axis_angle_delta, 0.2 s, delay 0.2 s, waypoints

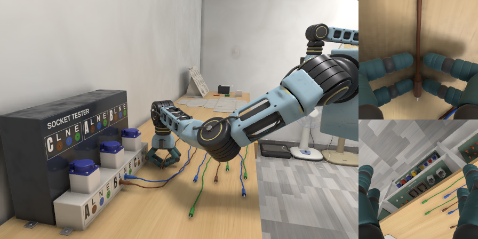R 345 -250 268, 0 0 -100, 0 100 0, 112, tips 19 -66 131, 19 66 131, -19 66 131, -19 -66 131. L 538 372 -8, 2 -1 -100, -67 -74 0, 10, tips 19 13 109, 19 -13 109, -19 -14 108, -19 13 108. Base. Camera -222 856 416, 78 -57 -26, -59 -81 0

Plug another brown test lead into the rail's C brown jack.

right position: 0.1 0.1 0.0; rotation: -0.94 0.33 0.00 0.1
left position: 0.1 0.1 -0.3; rotation: -0.07 -0.20 -0.98 0.5; gripper: 0.0; thumb: 0.0 -0.6 0.1; index: 0.0 0.6 0.1; middle: 0.0 0.0 0.1; ring: 0.0 0.0 0.1
base: 0.0 0.0 0.0
